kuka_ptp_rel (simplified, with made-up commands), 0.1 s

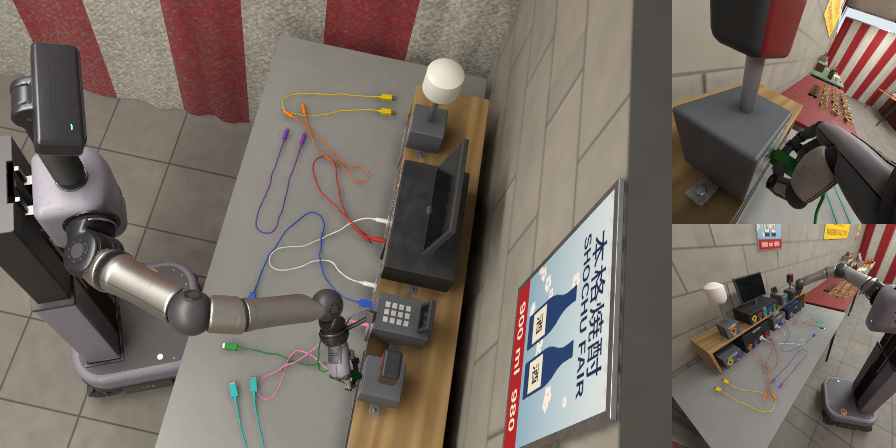R joints 120 46 32 67 74 72 -36, 585 -487 227, 43 -22 -88, -39 -92 4, 5, tips 14 28 90, 15 53 93, 5 38 52, -8 37 47. Torso joints 792. Base. Camera 357 -803 1816, 15 40 -91, 98 -21 7

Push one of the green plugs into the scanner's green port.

PTP_REL {A1 0.10, A2 0.07, A3 -0.03, A4 0.13, A5 -0.05, A6 0.02, A7 0.04}
GRIP(0.0)
SET_thumb({thumb_x -2.0, thumb_y -11.1, thumb_z 7.0})
SET_index({index_x -3.0, index_y 13.9, index_z 11.0})
